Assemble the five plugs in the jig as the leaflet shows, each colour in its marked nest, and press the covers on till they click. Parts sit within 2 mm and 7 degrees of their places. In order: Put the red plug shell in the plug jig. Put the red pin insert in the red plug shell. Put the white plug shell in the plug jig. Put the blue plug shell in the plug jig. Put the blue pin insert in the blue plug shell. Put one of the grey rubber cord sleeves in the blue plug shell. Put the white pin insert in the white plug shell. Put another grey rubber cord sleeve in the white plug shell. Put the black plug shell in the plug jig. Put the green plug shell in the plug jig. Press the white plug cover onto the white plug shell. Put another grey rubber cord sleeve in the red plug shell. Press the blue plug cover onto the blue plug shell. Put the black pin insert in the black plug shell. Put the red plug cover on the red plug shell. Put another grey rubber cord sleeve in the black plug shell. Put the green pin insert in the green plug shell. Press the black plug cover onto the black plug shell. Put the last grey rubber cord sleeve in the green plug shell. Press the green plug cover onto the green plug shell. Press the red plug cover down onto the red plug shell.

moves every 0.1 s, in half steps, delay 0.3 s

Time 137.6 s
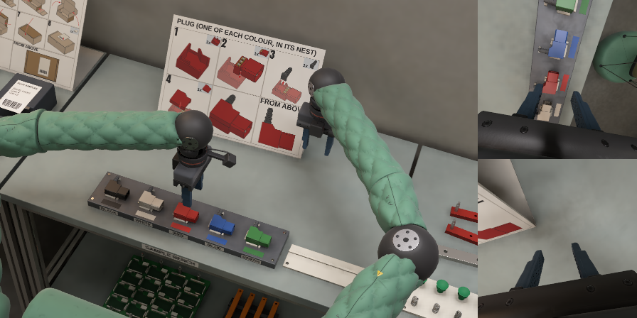C546 R566855603500600500593500463048e596800479 L487849555500600500462500408049e363814556

hold
hold
hold
hold
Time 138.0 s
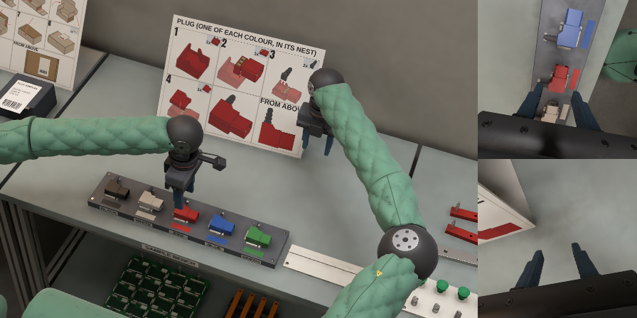C546 R566855603500600500593500463048e596800479 L484857560500600499462499407049e359819556

hold
L504498496
hold
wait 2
L499510499500498500500
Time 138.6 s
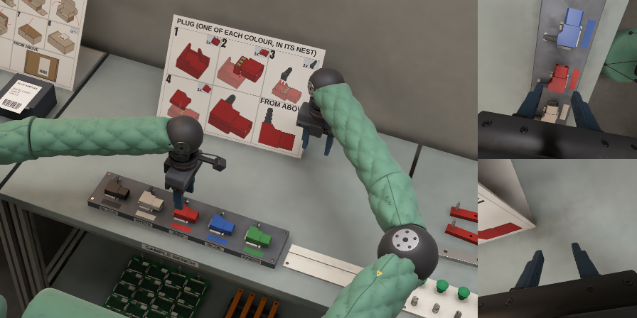C546 R566855603500600500593500463048e596800479 L484857559500600500462500407049e359819556

L499526499500496500500
L499536499
L501534499501498499500
L500530497
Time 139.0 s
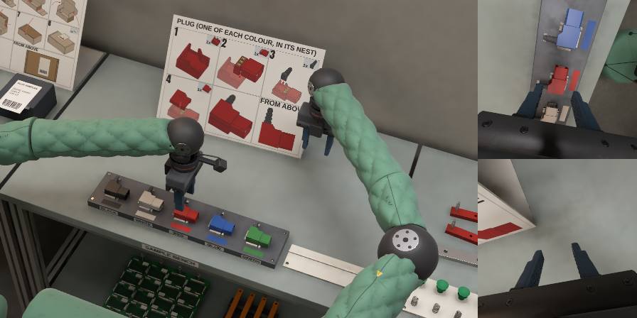C546 R566855603500600500593500463048e596800479 L484859559500600500463500407049e359819556

L500524497
L500512497
hold
hold
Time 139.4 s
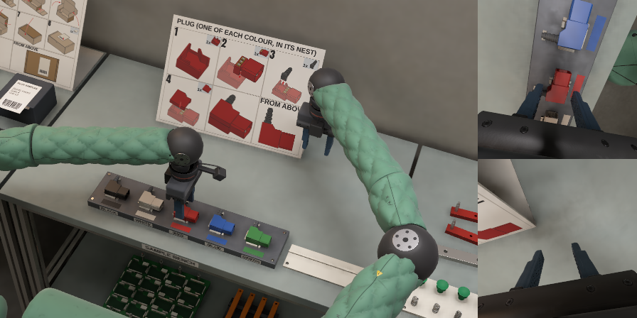C546 R566855603500600500593500463048e596800479 L484866559500600500464500407049e358823556

L501498499500500500474
hold
hold
L500496497
hold
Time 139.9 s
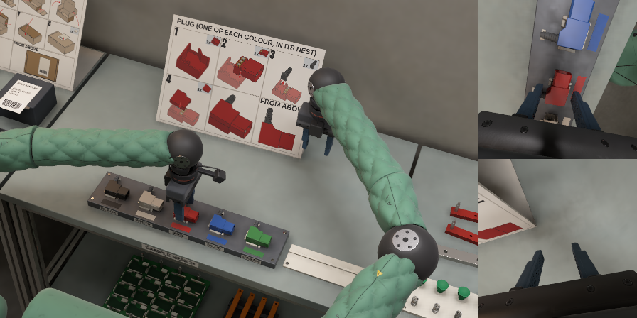C546 R566855603500600500593500463048e596800479 L484868559500600500464500407049e358824556

L500492497
L500490497
L501486499
L501486499e509496502
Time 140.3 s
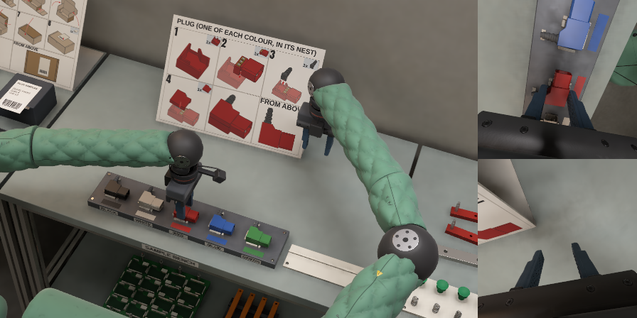C546 R566855603500600500593500463048e596800479 L484868559500600500464500407035e358824556

L500486497
L500488497
hold
hold
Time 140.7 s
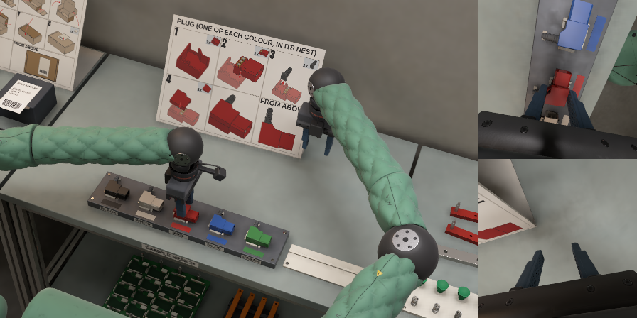C546 R566855603500600500593500463048e596800479 L484865559500600500464500407035e358823556

hold
L500502497500502500500
L500508497500504500500
L501512499500504500500
L501510499
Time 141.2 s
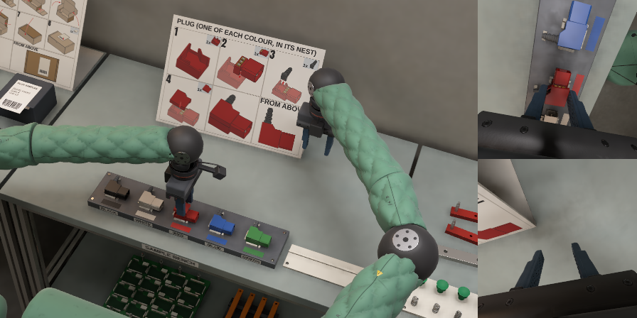C546 R566855603500600500593500463048e596800479 L484865559500600500464500407035e358822556

L500506497
L500504497
L501506499
L501510499
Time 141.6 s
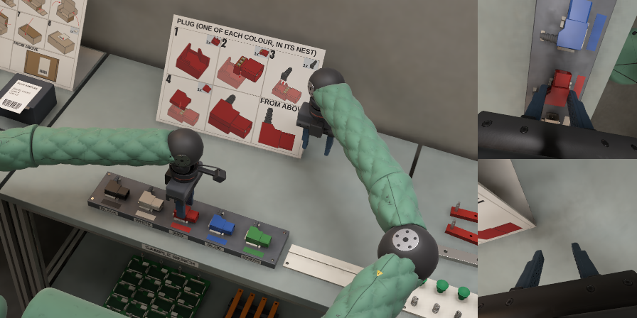C546 R566855603500600500593500463048e596800479 L484867559500600500462500407035e358824556

L501514499
L501518499
L501514499
hold
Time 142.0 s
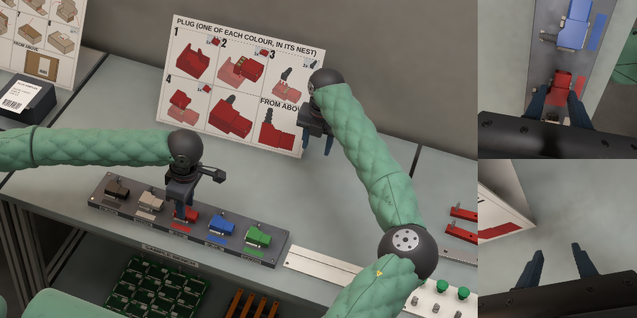C546 R566855603500600500593500463048e596800479 L484868559500600500462500407035e358824556

hold
hold
L501508499500500500514
L501502499500500500510
